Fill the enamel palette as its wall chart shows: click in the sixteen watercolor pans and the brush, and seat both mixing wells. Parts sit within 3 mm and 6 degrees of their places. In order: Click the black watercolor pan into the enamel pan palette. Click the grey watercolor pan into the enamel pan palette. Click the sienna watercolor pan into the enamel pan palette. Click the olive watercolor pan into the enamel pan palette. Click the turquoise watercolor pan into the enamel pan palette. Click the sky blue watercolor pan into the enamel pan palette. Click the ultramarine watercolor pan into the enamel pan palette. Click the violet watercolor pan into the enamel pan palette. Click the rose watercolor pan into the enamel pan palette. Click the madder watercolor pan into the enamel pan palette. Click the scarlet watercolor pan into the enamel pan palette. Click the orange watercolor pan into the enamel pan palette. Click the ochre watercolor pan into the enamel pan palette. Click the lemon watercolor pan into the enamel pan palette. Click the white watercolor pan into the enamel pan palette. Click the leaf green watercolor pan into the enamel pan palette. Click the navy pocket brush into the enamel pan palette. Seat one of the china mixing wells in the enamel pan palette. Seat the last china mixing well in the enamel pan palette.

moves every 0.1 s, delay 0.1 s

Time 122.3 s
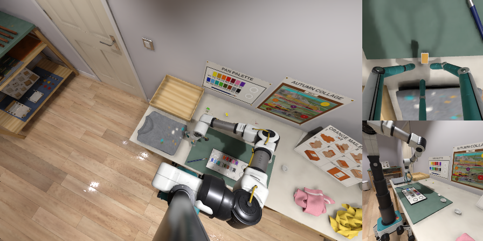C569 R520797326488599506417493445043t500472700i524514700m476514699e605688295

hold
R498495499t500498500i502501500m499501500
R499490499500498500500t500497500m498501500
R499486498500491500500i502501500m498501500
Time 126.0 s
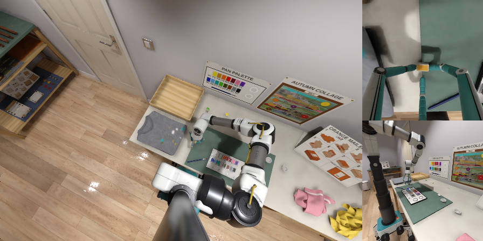C569 R524801319493599487555493417034t500475700i520512699m481511699e599682302

Rt500507498i492495498m507496498
hold
R499496499i493494498
R499490499t500505499i495493498
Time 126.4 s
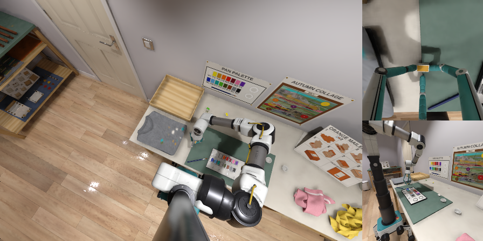C569 R524802319493599487555493417026t500478699i518513699m488507697e599682302

R503482497500503499500
R509474494500509499500
R519474488500519500500
R530478482500529500500
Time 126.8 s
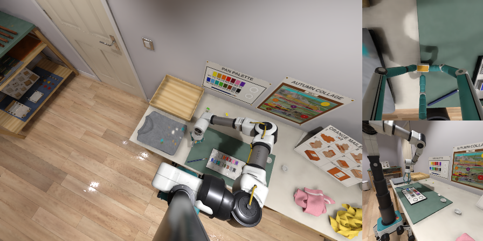C569 R526796318493599488550493414026t500478699i518513699m488507697e604677300

R539485476500537500500e548486463
R544491474500542500500i496492498
R546495473500544500500
R548497473499544500500
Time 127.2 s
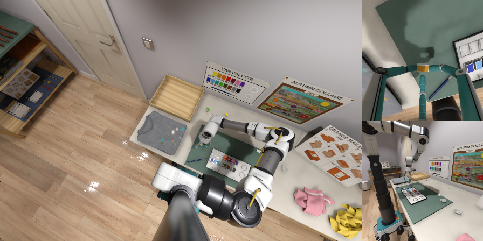C569 R539791311489599493510494401026t500478699i518512699m488507697e620674287

R548498473499544500500
R548500473499544499500e539496438
R548501473499544499500e534494438
R547503474500544499500e531493436
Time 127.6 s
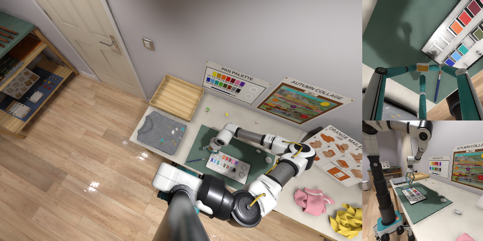C569 R555791303486599498460493409026t500478699i518512699m488507697e633673267

R543506476500540500500e524496440
R536511480500534500500e517500449
R526513485500524500500e509503465
R515514492500514499500
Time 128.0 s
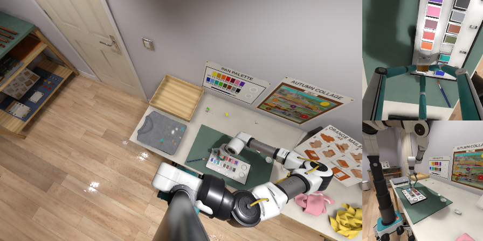C569 R568793297486599504427493432026t500478699i518512699m488507697e639672253

R506511497500507499500
hold
R499502499
hold
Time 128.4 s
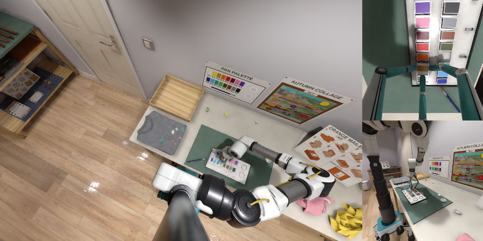C569 R572797295488599506419493442026t500478699i518512699m488507697e639673249

hold
hold
R498501500500497500500
R498503500499496499500
R498504500499496499500
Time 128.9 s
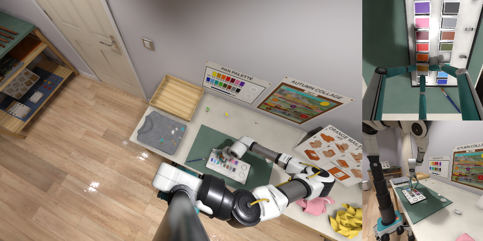C569 R572797295488599506419493442026t500478699i518512699m488507697e639674249

R499504499t500504499i497494499
R499504499t500501500i499498500
Rt500499500i501500500m499500500
Rt500499500i501501500m499501500
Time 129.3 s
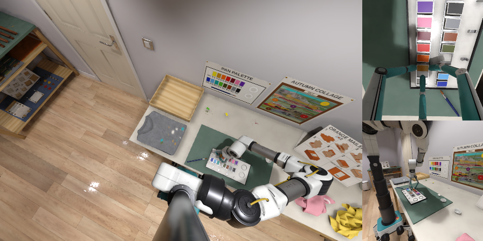C569 R572799295488599504421493439026t500478699i519512700m488507697e639674250

R498498499t500498500i502501500m498501500
R498493499t500498500i502501500m497502500
R499488499m498501500
R502488498i501500500m496502501
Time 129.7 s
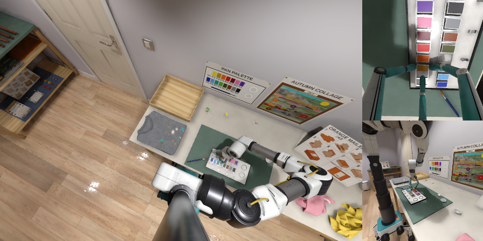C569 R572799295488599504421493439031t500475699i520514700m486508697e639674250

R505492498t500503500i498497500m498501502
Rt500508500i493494500m504498502
R502500498t500512500i490493500m508496501
R500504499t500512500i489494500m509495500
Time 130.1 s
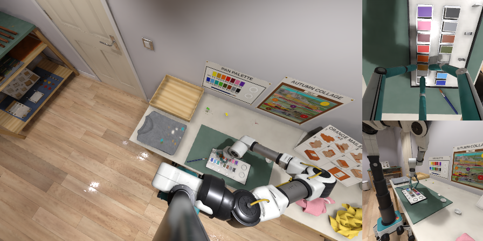C569 R573796294488599505421493439029t500478699i519511700m484509699e640673248

R499508499t500505500i495497500m504498500
R499510499m500499500
R500512499t500504499i494496498m505497498e499503502
R500511499t500505499i493496498m507496498
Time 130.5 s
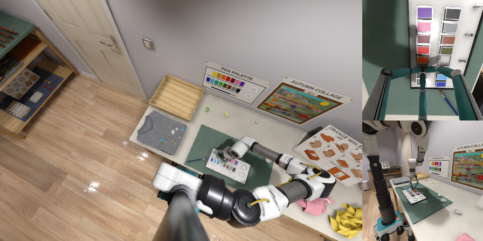C569 R574797294488599504421493439009t500489699i510506699m491505699e640673249

hold
hold
hold
R497502497
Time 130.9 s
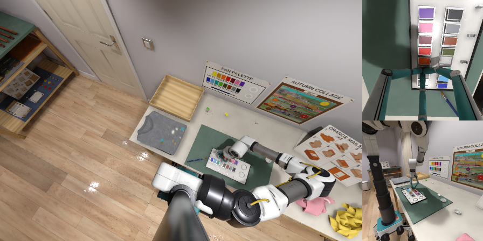C569 R574798295489599505421494439001t500492697i505505697m495503698e640673249

R496495498m502499499
R497490501500499501500t500499500i500499500m500501499
R499486508500498501500t500497501i503502501m496503501
R503483524500495500500t500489502i511506502m489507502
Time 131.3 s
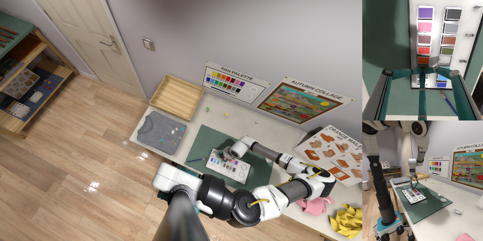C569 R574796295488599505421494439002t500492698i506504698m495503698e640672248

R507483541500493500500t500495502i506503502m493504502e497490519
R511485560500489500500t500492501i508504501m492505501e493491531
R514489572500487500500t500491500i509505500m491505500e489494538
R515491580500485500500t500485500i513508500m487508500e484501542
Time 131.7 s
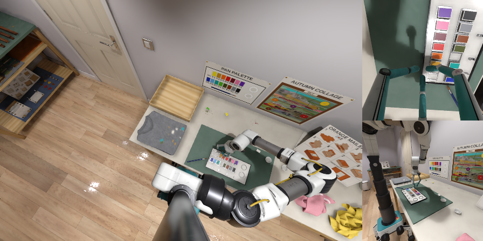C569 R576792306488599504426493433020t500484700i514508700m486508700e639670254

R515494582501485501500t500488500i511506500m489506500e481504543
R515496583501485501500
R516498582501485500500
R516499582501485500500
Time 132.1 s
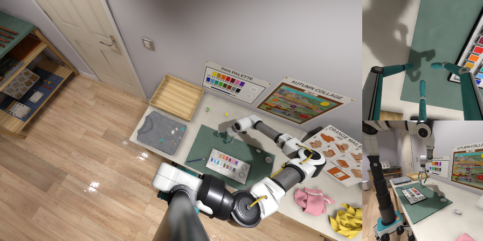C569 R581790333486599501438492422051t500468700i527516700m473516700e632670269

R516501582501485500500
R516503580501485500500
R515505576501486500500
R513509566502488499500
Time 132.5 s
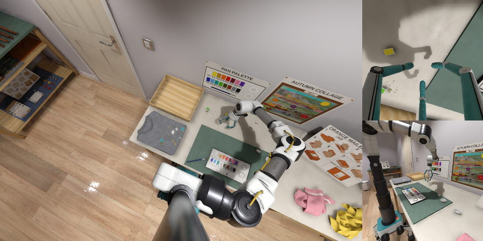C569 R587791360486599498453491412052t500468700i528516700m472516700e619676286

R510512553502490499500
R506514534
R503513518501496499500
R502509505
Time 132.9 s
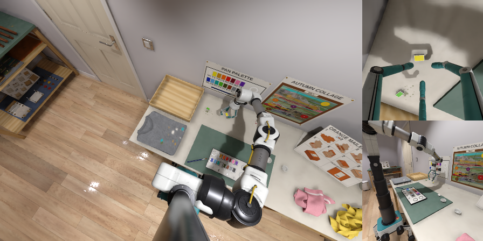C569 R591794379485599497465492407052t500468700i528516700m472516700e600685299

R501504501
hold
hold
hold
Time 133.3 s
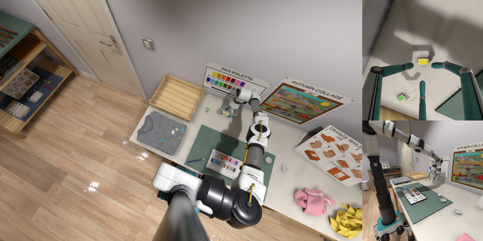C569 R592797381486599497466492406052t500468700i528516700m472516700e595687302

hold
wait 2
R498498497
hold
hold
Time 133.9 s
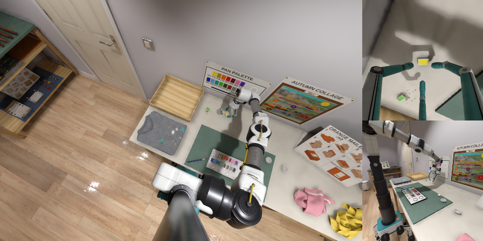C569 R592797381486599497466493406052t500468700i528516700m472516700e595687301

hold
R499498499
hold
hold
R500505498501499500500
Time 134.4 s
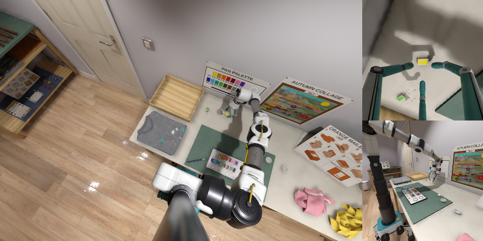C569 R592797381486599497466493406052t500468700i528516700m472516700e595687301

R501512498501498499500t500502500i499500500m501499500
R501516498t500506498i493496498m507496498
R500515499t500503500i498499500m503499500
R499511498500499500500t500507500i494497500m506497500
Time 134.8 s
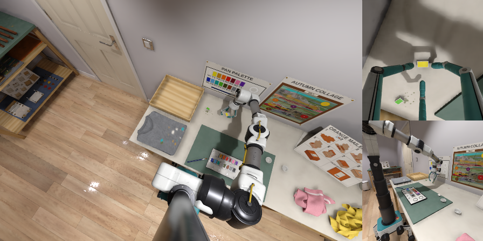C569 R593801381486599498468493406043t500472699i524514699m476514699e591691302

R499506498t500510501i492496501m508496501
Rt500504499i494497499m506497499
Rt500501500i500499500m501499500
Rt500502499i499498499m501499499
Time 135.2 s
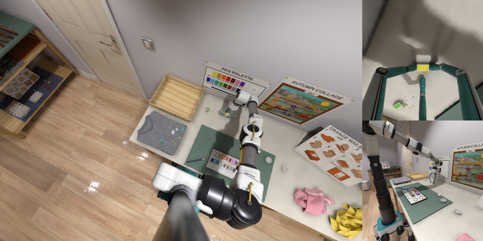C569 R593803381486599497468493405031t500478700i519513700m483510700e588693303

Rt500508499i494495499m506496499
Rt500508498i492494498m508495498
hold
hold
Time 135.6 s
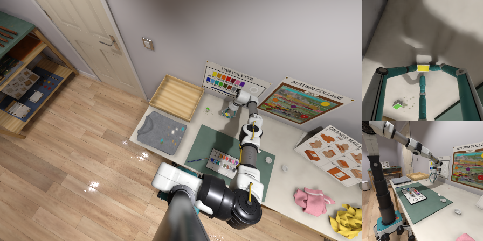C569 R593804381486599497468493405025t500480699i518513700m488506698e587693303

Rt500505499i494492498
R498498497
hold
R498498497
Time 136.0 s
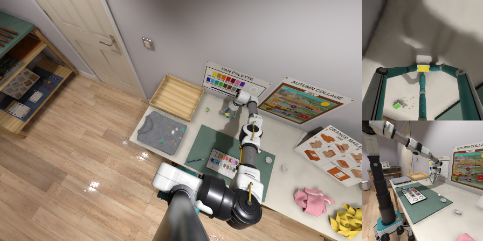C569 R593804381486599497468493405024t500479699i518513700m490506697e588693303

hold
hold
hold
R498492498
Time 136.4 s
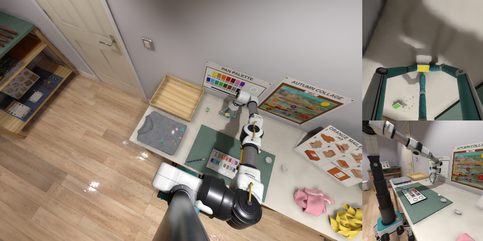C569 R593804381486599497468493405024t500479699i518513700m490506697e588692303

R498484496
R496475489500502500500
R493468479500504500500
R488469464500508500500
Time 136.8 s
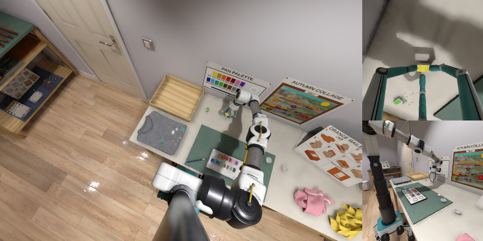C569 R592798378487599498467493406024t500479699i518513700m490506697e600686298

R483473451500510500500
R478481439500513501500i495491498e555472459
R475486431500514501500
R474492427499515501500
